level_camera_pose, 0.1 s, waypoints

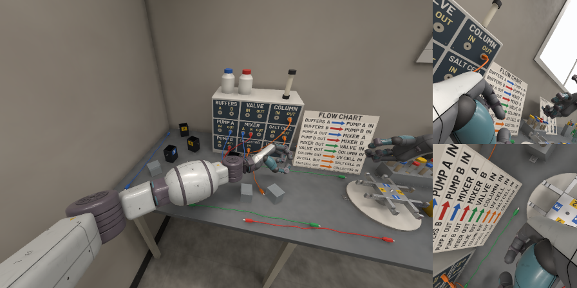R 579 370 486, -91 27 33, 35 91 23, 7, tips 24 39 133, 26 78 136, 8 55 93. L 312 447 494, 92 29 -25, -35 37 -86, 7, tips 24 -39 133, 26 -78 135, 9 -55 93. Base. Camera 1412, 0 58 82, 100 0 0
R645592372409527533535591523007t500500500i500500500m500500500 L578612373592529475465537414007t500500500i500500500m500500500 B500500500

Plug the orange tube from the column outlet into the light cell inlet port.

R645592372409527532535591523007t500499500m500499500 L570615374583542464447541426007 B499500500
